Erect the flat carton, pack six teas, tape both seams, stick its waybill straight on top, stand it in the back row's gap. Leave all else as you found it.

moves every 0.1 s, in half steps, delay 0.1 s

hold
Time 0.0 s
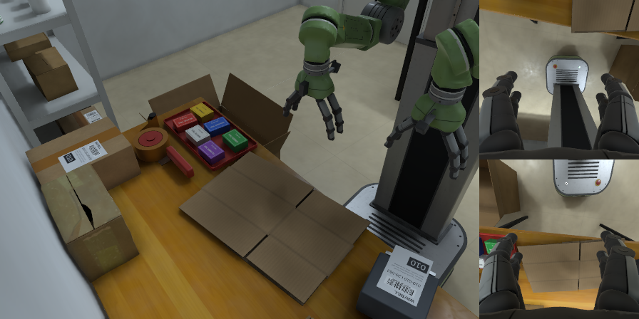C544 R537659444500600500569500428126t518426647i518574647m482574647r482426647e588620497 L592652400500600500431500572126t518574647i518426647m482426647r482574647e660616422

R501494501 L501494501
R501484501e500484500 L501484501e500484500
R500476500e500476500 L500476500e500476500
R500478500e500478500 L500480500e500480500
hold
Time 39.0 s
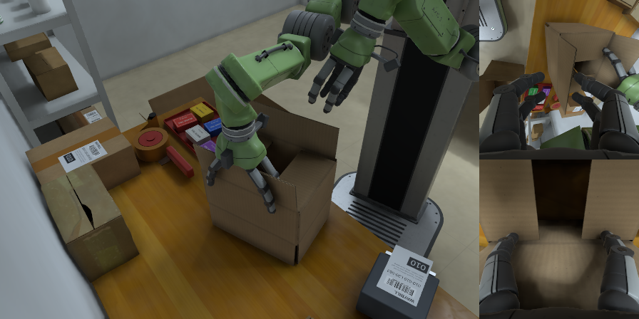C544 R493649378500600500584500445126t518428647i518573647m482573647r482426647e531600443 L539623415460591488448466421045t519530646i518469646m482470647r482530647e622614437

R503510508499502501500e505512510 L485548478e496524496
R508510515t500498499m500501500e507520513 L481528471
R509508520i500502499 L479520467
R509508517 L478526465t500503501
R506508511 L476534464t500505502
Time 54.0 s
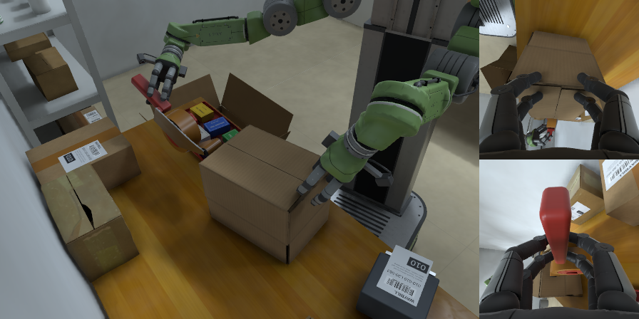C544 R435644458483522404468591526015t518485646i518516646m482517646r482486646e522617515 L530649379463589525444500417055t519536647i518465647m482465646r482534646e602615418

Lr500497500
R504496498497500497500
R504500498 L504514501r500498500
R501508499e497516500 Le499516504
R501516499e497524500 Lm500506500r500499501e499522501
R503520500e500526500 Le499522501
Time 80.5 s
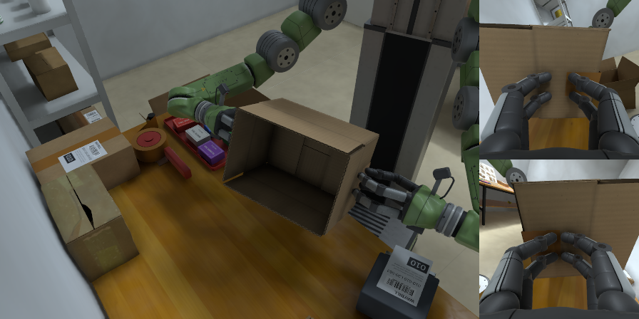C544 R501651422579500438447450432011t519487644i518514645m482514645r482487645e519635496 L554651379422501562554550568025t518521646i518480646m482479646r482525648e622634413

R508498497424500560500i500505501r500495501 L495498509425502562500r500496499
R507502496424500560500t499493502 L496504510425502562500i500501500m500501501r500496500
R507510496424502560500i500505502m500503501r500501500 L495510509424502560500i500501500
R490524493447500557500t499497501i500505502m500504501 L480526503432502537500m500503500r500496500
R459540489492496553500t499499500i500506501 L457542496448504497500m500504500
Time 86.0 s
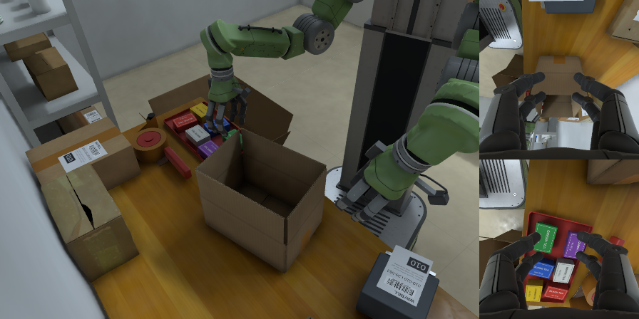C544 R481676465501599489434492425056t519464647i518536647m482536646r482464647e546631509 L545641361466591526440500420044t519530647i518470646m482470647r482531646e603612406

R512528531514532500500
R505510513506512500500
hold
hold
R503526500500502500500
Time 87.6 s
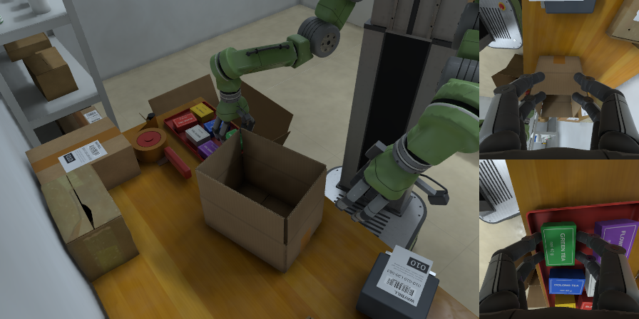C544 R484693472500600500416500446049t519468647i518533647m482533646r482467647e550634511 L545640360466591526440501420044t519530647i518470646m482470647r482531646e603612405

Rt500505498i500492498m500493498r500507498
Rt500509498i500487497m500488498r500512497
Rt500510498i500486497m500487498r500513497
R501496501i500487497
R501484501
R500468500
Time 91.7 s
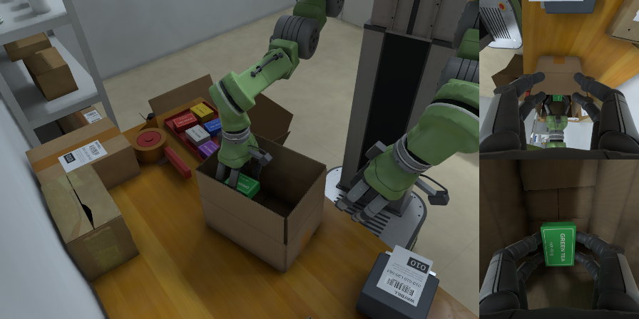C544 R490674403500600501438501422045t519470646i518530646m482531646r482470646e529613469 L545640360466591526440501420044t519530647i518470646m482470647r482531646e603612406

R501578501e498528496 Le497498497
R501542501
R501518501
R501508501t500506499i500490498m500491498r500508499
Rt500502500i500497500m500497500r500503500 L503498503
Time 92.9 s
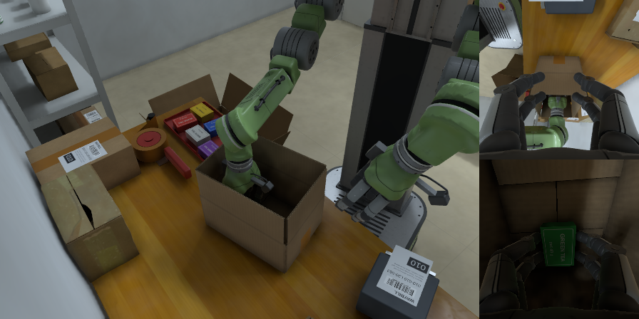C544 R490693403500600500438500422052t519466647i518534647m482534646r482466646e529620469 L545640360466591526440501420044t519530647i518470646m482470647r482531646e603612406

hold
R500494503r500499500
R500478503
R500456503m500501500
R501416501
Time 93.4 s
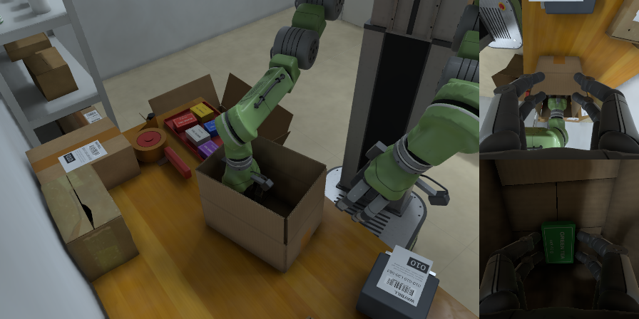C544 R490690403499600500438500422056t519464647i518536647m482536646r482464646e529620469 L545641360466591526440501420044t519530647i518470646m482470647r482531646e603612406

R503382503
R501360501
R500358503
R500360506501498499500
R498372514500496500500e496440496
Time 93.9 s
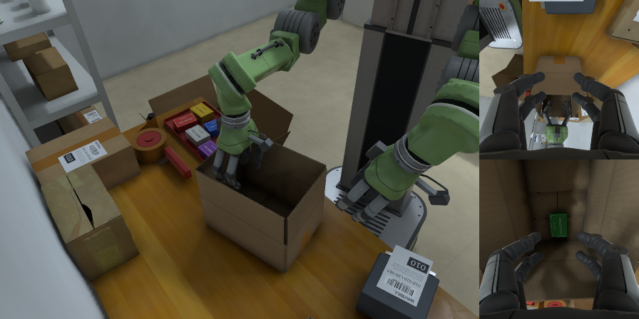C544 R490658403499600499438499421056t519464647i518536647m482536646r482464646e529609470 L545640360466590526440501420044t519530647i518470646m482470647r482531646e603612406

R491402544496484507500e505474524
R484436575493472513500e517508557
R478470605493462516500e525526581
R473488620495458514500
R473504623500456511500
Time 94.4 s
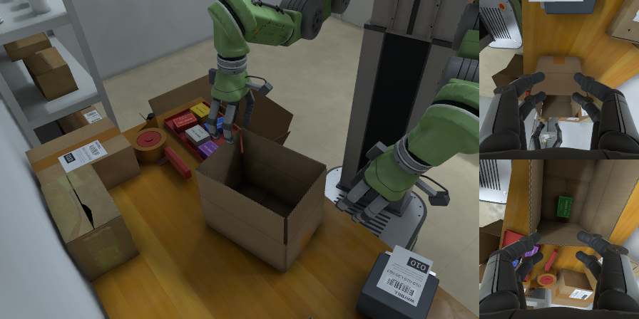C544 R486639419490599492458489410056t519464647i518536647m482536646r482464646e532605481 L545640360466590526440501420044t519530647i518470646m482470647r482531646e603612406

R473516620504456507500
R471532615507456504500
R472550614507456504500
R475568608507460504500
R478580605507462504500
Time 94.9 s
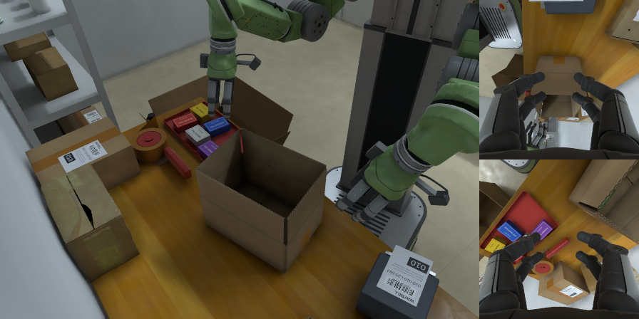C544 R478647449488599490496489401056t519464647i518536647m482536646r482464646e539616500 L545641360466590526440501420044t519530647i518470646m482470647r482531646e603612406

R478586600507464501500
R479586598508464500500
R476586598510464498500
R476588598513464493500
R476584596514464488500
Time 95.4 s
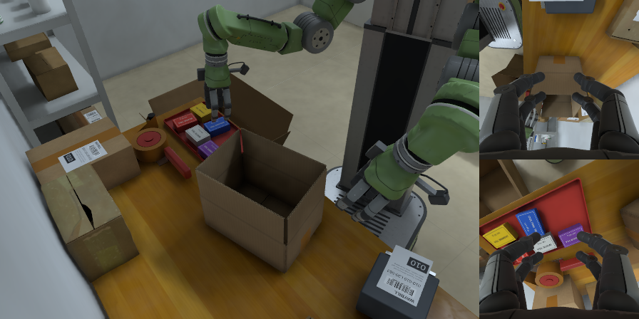C544 R472670475492599493529495404056t519464647i518536647m482536646r482464646e545630509 L545640360466591526440501420044t519530647i518470646m482470647r482531646e603612406

R479576587515466487500
R488546554510478493500
R496516519
R501500501
hold
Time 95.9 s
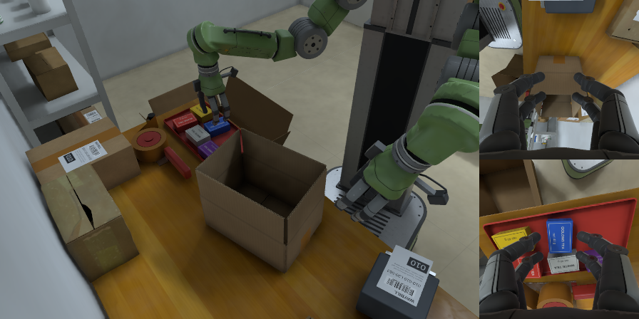C544 R468683490500600499547499412056t519464647i518536647m482536646r482464646e542634511 L545640360466591526440501420044t519530647i518470646m482470647r482531646e603612406

hold
hold
hold
R500498500
R500498500
hold
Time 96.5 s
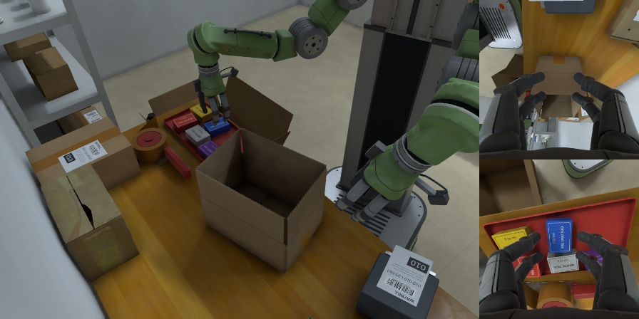C544 R468683490500600500547500412056t519464647i518536647m482536646r482464646e542634511 L545640360466591526440501420044t519530647i518470646m482470647r482531646e603612406

hold
R500528500501500499500
R501556499501498499500
R501558499
R501540501
R501520501
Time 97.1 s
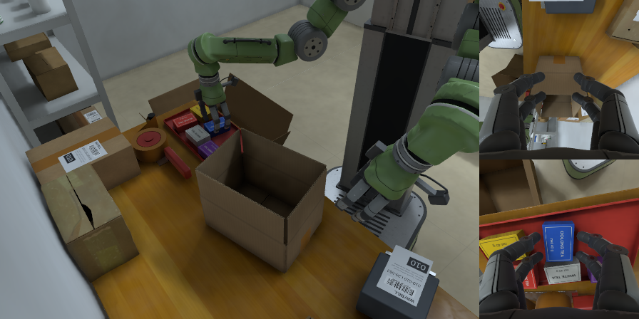C544 R468691489501600500548500412056t519464647i518536647m482536646r482464646e542636510 L545640360466591526440501420044t519530647i518470646m482470647r482531646e603612406

hold
hold
Rt500503500i500497500m500497500r500503500
Rt500505500i500495500m500495500r500505500
Rt500505500
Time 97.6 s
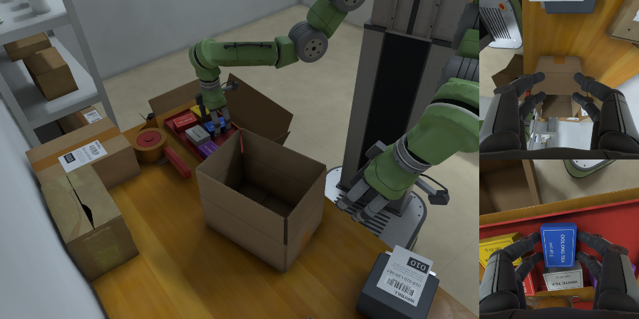C544 R468694489500600500548500412055t519464647i518536647m482536646r482464646e542637511 L545640360466591526440501420044t519530647i518470646m482470647r482531646e603612406

Rt500505500i500495500m500495500r500505500
Rt500502500i500497500m500498500r500502500
Rt500505499i500492499m500493499r500507499
Rt500508498i500487497m500488498r500512498
Rt500509498i500486497m500487497r500513497
R501496501t500509498
R501484501
R503468500
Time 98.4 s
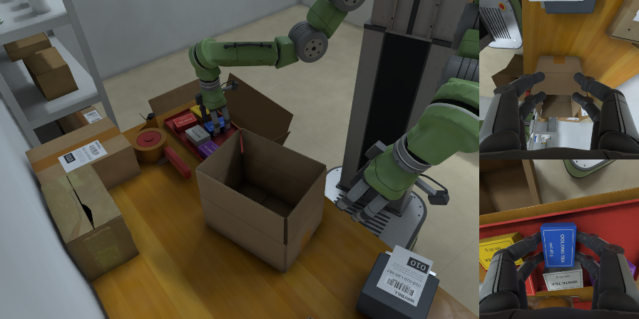C544 R468694489500600500548500412045t519470647i518530646m482530646r482470646e542637511 L545640360466591526440501420044t519530647i518470646m482470647r482531646e603612406

R503446494500502500500
R502428486500504500500
R502422469500508500500
R504430452500512500500
R505436439500516500500
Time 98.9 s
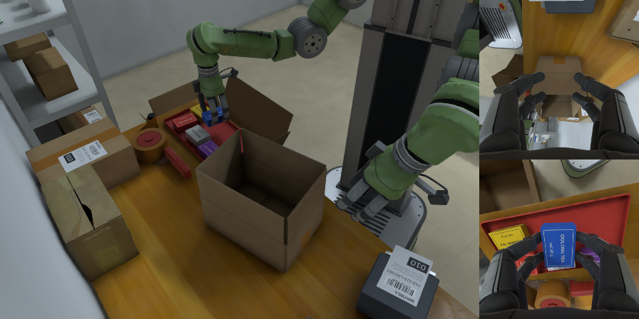C544 R468680486500600500545500411045t519470647i518530646m482530646r482470646e540633509 L545640360466591526440501420044t519530647i518470646m482470647r482531646e603612406

R505438433499516499500
R506438432499516499500
R506436432499518499500
R508436433500518500500
R508436433500518500500
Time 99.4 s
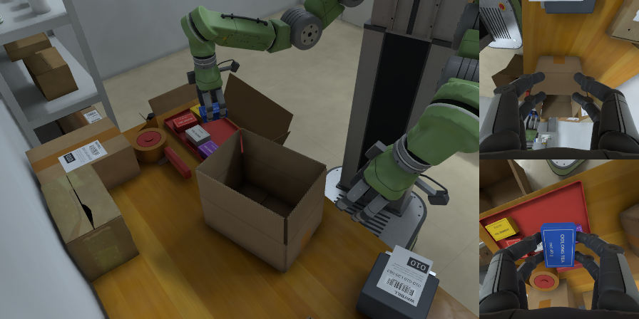C544 R470663468500600500531500405045t519470647i518530646m482530646r482470646e535622504 L545640360466591526440501420044t519530647i518470646m482470647r482531646e603612406

R509436432499518499500
R511434433499518499500
R512436435500520500500
R515440434500520500500
R516448430497520500500
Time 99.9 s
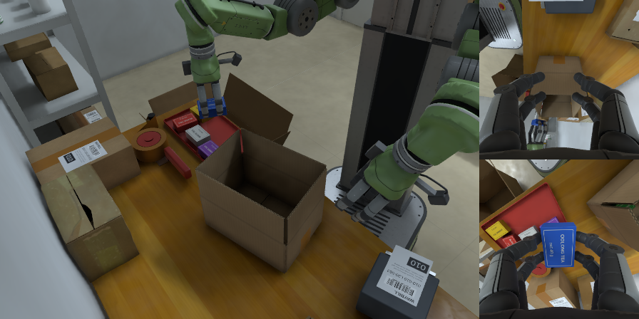C544 R472647450500600501514501401045t519470647i518530646m482530646r482470646e530608495 L545640360466591526440501420044t519530647i518470646m482470647r482531646e603612406

R519458427497522500500
R523474423500524500500
R527486419500526500500
R533494418497528500500
R536496421497530500500
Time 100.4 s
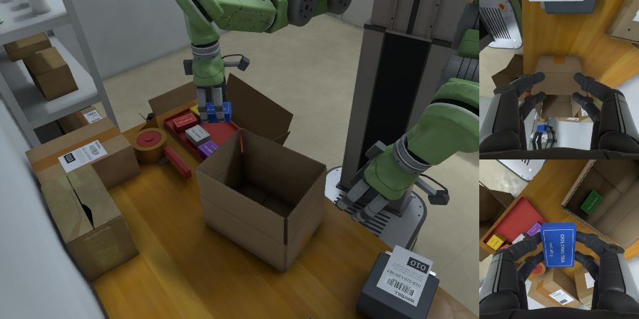C544 R476638432501600501496501400045t519470647i518530646m482530646r482470646e527597484 L545640360466591526440501420044t519530647i518470646m482470647r482531646e603612406

R542498424499530501500
R546498428499530501500
R552498431499530501500
R556498432497532500500
R560502433499534499500
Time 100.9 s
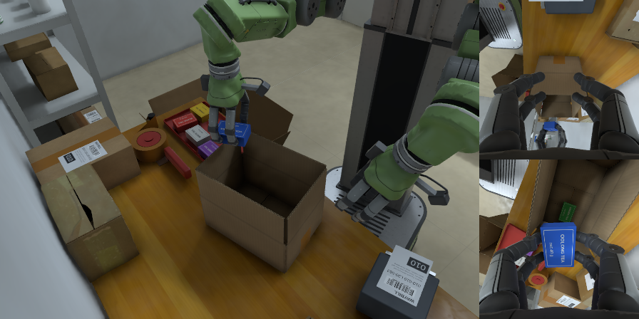C544 R488638410500600501466501406045t519470647i518530646m482530646r482470646e528592473 L545640360466591526440501420044t519530647i518470646m482470647r482531646e603612406

R563506436500534500500e516494457
R563512439499532501500
R556518449497528500500
R535512472497518500500
R513504493
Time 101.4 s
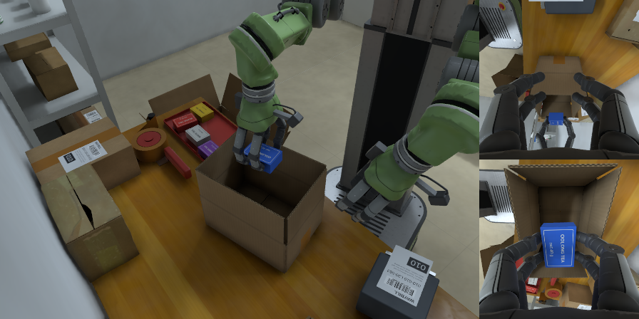C544 R504640392500600501440500420045t519470647i518530646m482530646r482470646e533590463 L545641360466590526440501420044t519530647i518470646m482470647r482531646e603612406

hold
R499498504
hold
hold
R499498504
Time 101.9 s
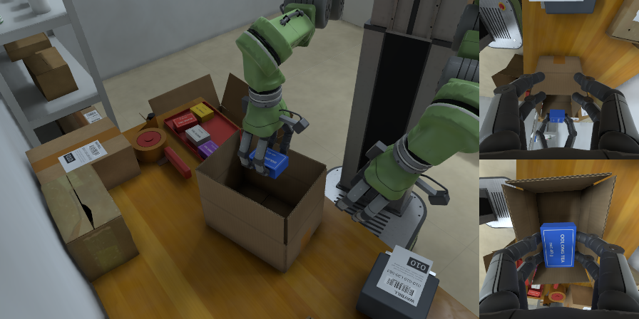C544 R505641391500600500438500422045t519470647i518530646m482530646r482470646e534590462 L545640360466591526440501420044t519530647i518470646m482470647r482531646e603612406

R500498506
hold
hold
hold
R500546503
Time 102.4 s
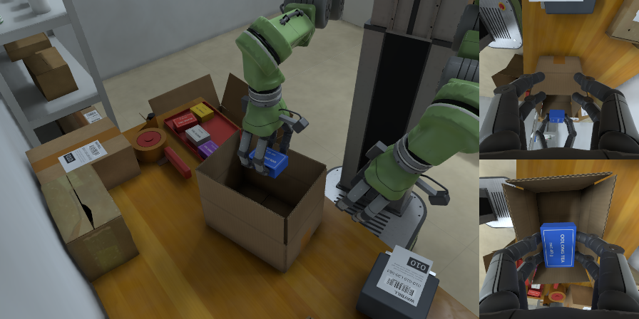C544 R505641391500600500438500422045t519470647i518530646m482530646r482470646e534590463 L545640360466590526440501420044t519530647i518470646m482470647r482531646e603612406

R500592503
R502616504
R501612501
R501616501
R501618501
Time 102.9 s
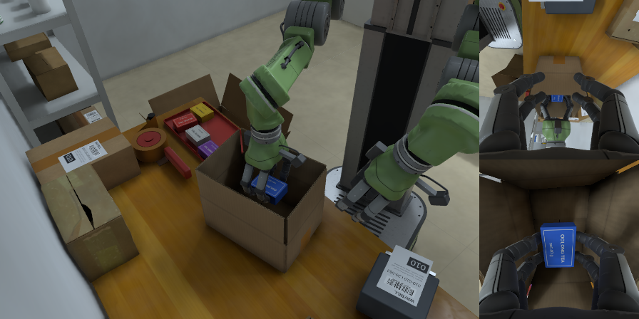C544 R505665391500600500438500422045t519470647i518530646m482530646r482470646e534601463 L545641360466591526440501420044t519530647i518470646m482470647r482531646e603612406

R501616501
R501608501
R501578501
R501544501
R501518501
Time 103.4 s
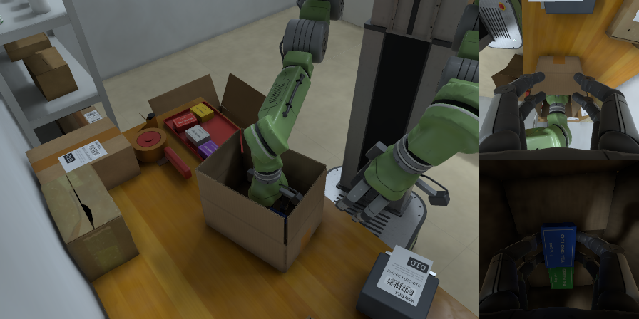C544 R505691391500600500438500422045t519470647i518530646m482530646r482470646e533611461 L545641360466591526440501420044t519530647i518470646m482470647r482531646e603612406

R502508504t500506498i500491498m500491498r500509498
R502502504t500502500i500497500m500497500r500503500
Rt500499500i500501500m500501500r500499500
Rt500499500i500501500m500501500r500499500
Rt500498500i500502500m500502500r500498500
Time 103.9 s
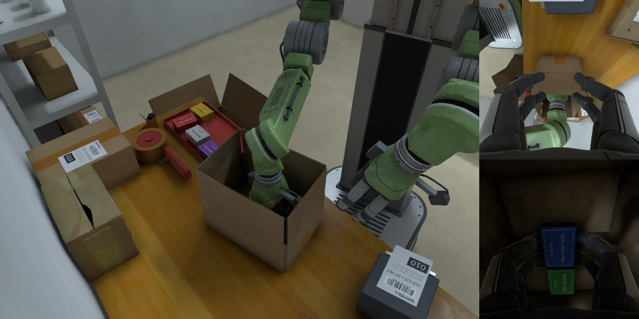C544 R505693391500600500438500422047t519468647i518532647m482532647r482468647e534612461 L545640360466590526440501420044t519530647i518470646m482470647r482531646e603612406

Rt500498500i500502500m500502500r500498500
Rt500496500i500504500m500504500r500496500
Rm500503500
hold
hold
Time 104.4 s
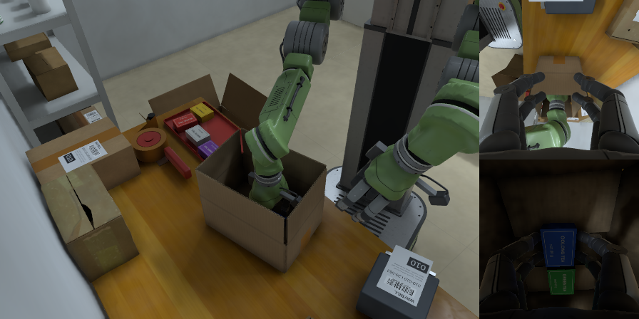C544 R505693391500600500438500422056t519464647i518536647m482535646r482464647e534612461 L545640360466590526440501420044t519530647i518470646m482470647r482531646e603612406

R500496503m500501500
R500480503
R501454501
R500408500e502486504 Le497498497
R500372503e500472503
R500354503
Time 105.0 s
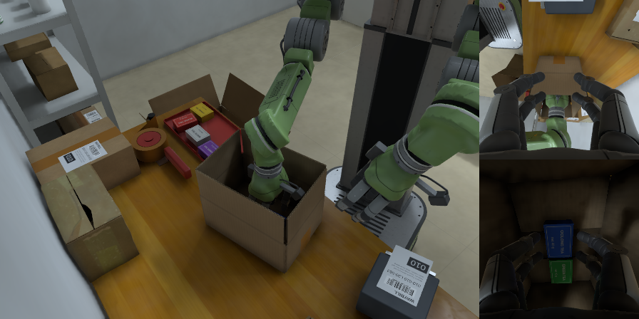C544 R505684391500600500438500422056t519464647i518536647m482536646r482464647e534611463 L545641360466591526440501420044t519530647i518470646m482470647r482531646e603612406

R500354503501500499500
R496362510
R488372522501502499500
R468414555501504499500
R448458591501508499500
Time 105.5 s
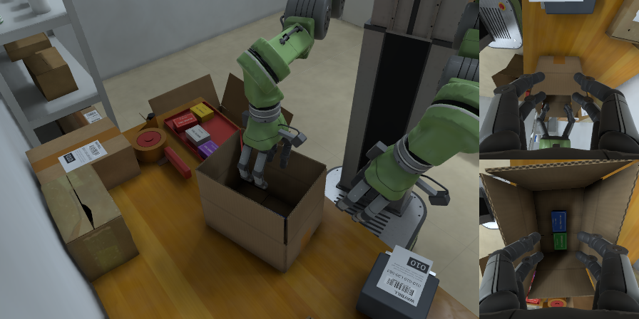C544 R504647393500600499437499422056t519464647i518536647m482536646r482464647e534596464 L545641360466590526440501420044t519530647i518470646m482470647r482531646e603611406

R433486618503510500500
R428496630503512500500e487522573
R426500631501512499500
R426506628501510499500
R430524621503510500500
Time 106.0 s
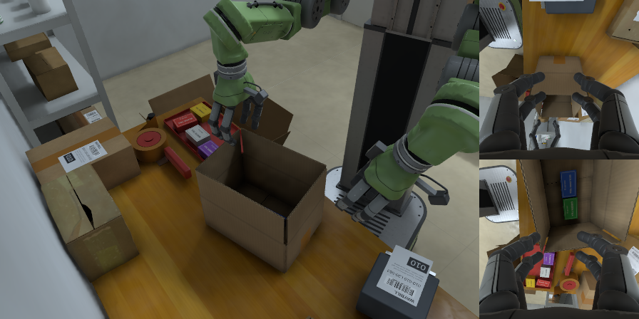C544 R488642421500600499431499428056t519464647i518536647m482536646r482464647e532598483 L545641361466591526440501420044t519530647i518470646m482470647r482531646e603612406

R434548614503510500500
R441566604503510500500
R446576595501508501500
R448582594501508501500
R448584594501508501500
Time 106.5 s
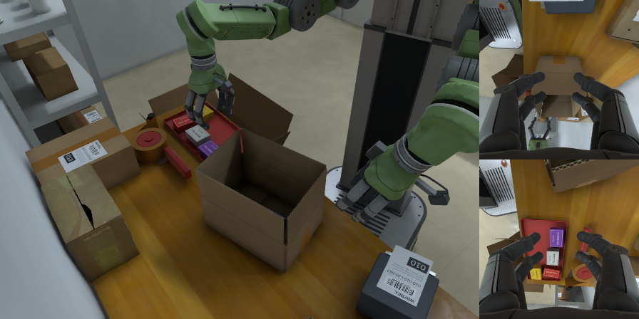C544 R471655449501600499425500434056t519464647i518536647m482536646r482464647e531607496 L545640360466591526440501420044t519530647i518470646m482470647r482531646e603612406

R449584592501508501500
R450582591500508503500
R449580589500508503500
R453574582500506503500
R471546555501504501500
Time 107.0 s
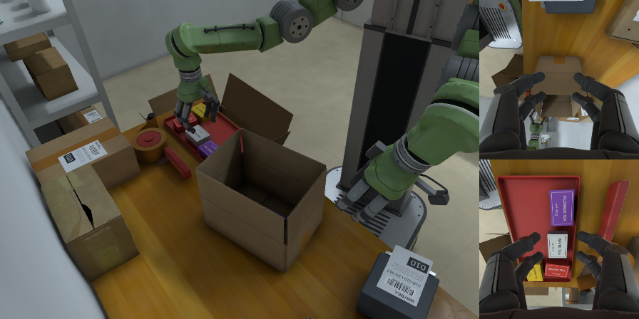C544 R457677473501600499421500439056t519464647i518536647m482536646r482464647e528618503 L545640360466591526440501420044t519530647i518470646m482470647r482531646e603612406

R491516522
hold
hold
hold
hold
